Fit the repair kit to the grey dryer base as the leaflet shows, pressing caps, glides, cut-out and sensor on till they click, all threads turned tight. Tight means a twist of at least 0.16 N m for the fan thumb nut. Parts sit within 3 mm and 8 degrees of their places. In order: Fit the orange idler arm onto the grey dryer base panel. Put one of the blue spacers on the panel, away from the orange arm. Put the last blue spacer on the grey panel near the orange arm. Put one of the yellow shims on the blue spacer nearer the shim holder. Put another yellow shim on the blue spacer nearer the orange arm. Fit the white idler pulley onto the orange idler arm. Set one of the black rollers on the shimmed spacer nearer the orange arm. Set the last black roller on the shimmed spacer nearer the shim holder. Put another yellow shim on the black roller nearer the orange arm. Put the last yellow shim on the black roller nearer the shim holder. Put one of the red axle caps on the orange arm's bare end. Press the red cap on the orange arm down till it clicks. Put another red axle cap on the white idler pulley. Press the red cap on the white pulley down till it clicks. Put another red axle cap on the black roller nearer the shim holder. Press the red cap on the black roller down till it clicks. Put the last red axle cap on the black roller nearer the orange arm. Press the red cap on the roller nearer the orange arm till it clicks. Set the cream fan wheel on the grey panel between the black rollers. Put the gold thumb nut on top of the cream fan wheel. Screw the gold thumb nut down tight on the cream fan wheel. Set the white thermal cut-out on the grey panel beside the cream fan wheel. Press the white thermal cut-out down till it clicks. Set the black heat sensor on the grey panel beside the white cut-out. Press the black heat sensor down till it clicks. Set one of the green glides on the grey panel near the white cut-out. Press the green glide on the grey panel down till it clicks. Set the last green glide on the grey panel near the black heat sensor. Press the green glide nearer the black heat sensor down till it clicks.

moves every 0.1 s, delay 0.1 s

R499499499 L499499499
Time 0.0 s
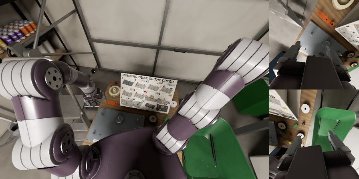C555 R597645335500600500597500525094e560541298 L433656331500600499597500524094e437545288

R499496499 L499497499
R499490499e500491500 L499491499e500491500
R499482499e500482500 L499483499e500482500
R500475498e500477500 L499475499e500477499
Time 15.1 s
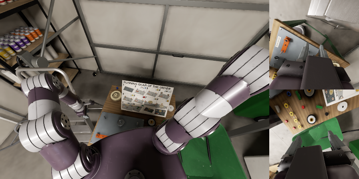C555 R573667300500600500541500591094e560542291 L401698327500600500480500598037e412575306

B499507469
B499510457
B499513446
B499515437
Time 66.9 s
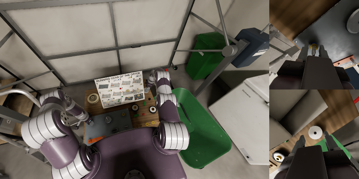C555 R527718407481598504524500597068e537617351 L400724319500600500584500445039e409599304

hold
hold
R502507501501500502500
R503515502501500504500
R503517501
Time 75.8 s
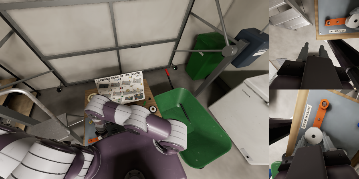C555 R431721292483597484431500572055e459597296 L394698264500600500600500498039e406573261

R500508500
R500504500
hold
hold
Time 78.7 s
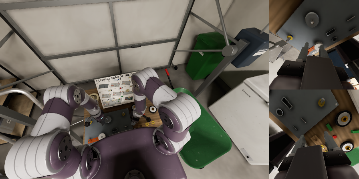C555 R496703320485599504533501595068e505577314 L432698313499599485585493447039e434576295

R556494522497535493500 L526499534501481502500
R555494521496535493500e538494508 L525499532501481502500
R552493520495534493500 L525499533502481502500
R542494516496527494500 L528500536503481502500
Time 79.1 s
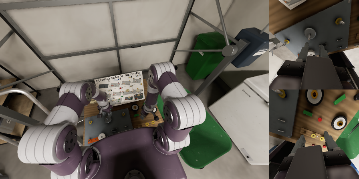C555 R519700329495600503574502567068e521574320 L443698327498599485596498471039e442580301

R529496511497518496500 L530500540503482502500
R515498506498509498500 L532500543503486501500
L533500545504489500500
L534501545505493500500
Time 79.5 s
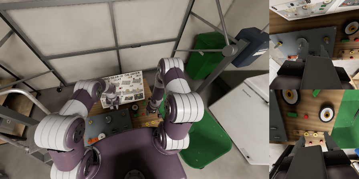C555 R529699333499600500587501549068e530572325 L455698344498599488600501493039e449585307

L534501545506496499500
L534501545506499499500
L532501543506500499500
L525501534506501498500
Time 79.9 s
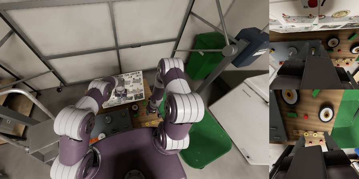C555 R529699333499600500587501549068e530572325 L469699363498600494600502499039e456594314

L517500523505501498500
L507499511
L502499503
hold
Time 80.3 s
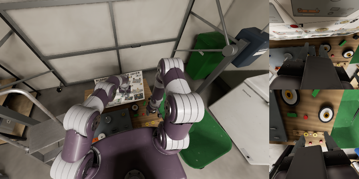C555 R529699333499600500587501549068e530572324 L476699371500600499600500498039e460601317

hold
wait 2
R499499499 L498499498
R498499499 L497499498
hold
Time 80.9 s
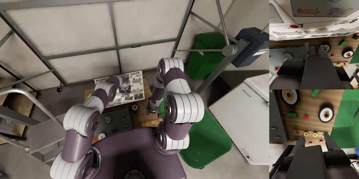C555 R529699333499600500587501549068e530572324 L476699371500600500600500498039e460601317

R498499498
hold
hold
B497498500
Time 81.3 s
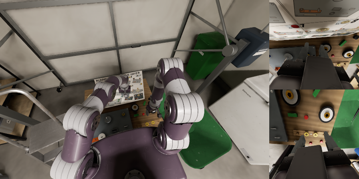C555 R529699333499600500587501549068e530572324 L475699371500600500600500498039e460601317

B488491500
B475481500
B465473499
B460470499
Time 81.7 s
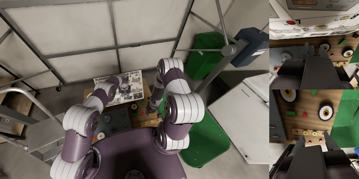C555 R530699331500600499587500549068e533572322 L477700370501600499600499498039e463600315

B461471499
R500500500 B469477499
B483487500
L493502504500500499500
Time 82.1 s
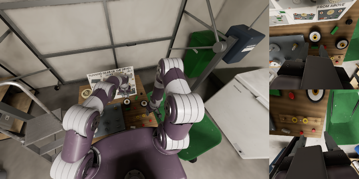C555 R528699334499600500587501549068e527572327 L474698372499600500600501498039e457600320

hold
hold
hold
hold
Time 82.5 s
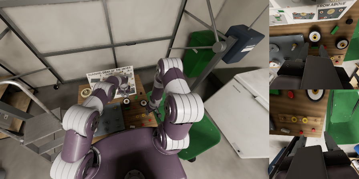C555 R529699332500600500587500549068e531572323 L476700371500600500600500498039e461600316

hold
hold
hold
L498501500
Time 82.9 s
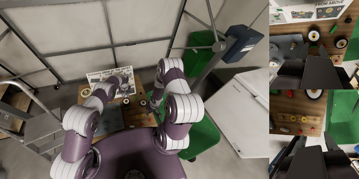C555 R528699333499600500587501549068e529572325 L475699371500600500600500498039e459600318

L499506499
L500514499
L500526500
L500534501
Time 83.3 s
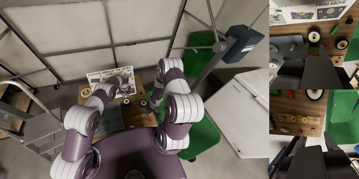C555 R529699333499600500587501549068e530572324 L475702371500600500600500498039e460603318

L499530502
L499521501
L499512500
L500506499
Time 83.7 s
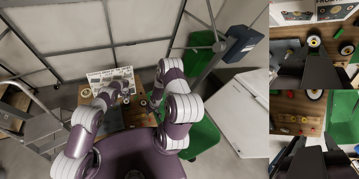C555 R529699333499600500587501549068e530572324 L475714372500600499600500498039e460614319

L500502499
L500501498
hold
L499500499
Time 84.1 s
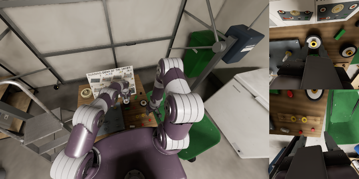C555 R529699333499600500587501549068e530572324 L475716372500600500600500498039e460616320

hold
hold
hold
L499508497
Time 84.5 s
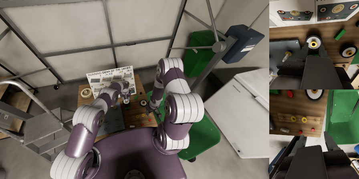C555 R529699333499600500587501549068e530572324 L475716372500600500600500498039e460616319

L498516496
L498517496
L498513498
L499507499
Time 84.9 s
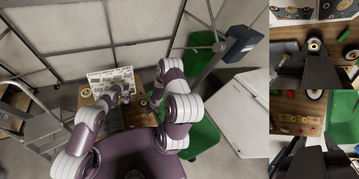C555 R529699333499600500587501549068e530572324 L475723371500600500600500498039e460621319

hold
hold
L500499499500500500461
hold
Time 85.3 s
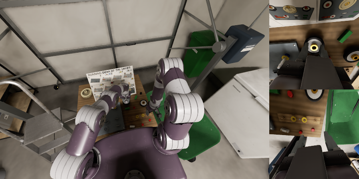C555 R529699333499600500587501549068e530572324 L475724371500600500600500498035e460622320

L499499499
hold
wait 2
R497501506497500499497 L499489498
R495502513494500499490 L498481498
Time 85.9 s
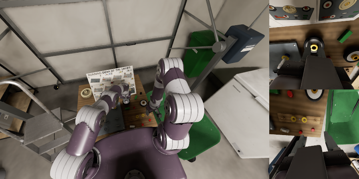C555 R529699333499600499587501549065e530572324 L475723371500600500600500498024e460622320

R494504513494500499500 L497480499
R495504512 L496485498
R495501512499500500500 L495487497
R496500510499500499500 L495486496
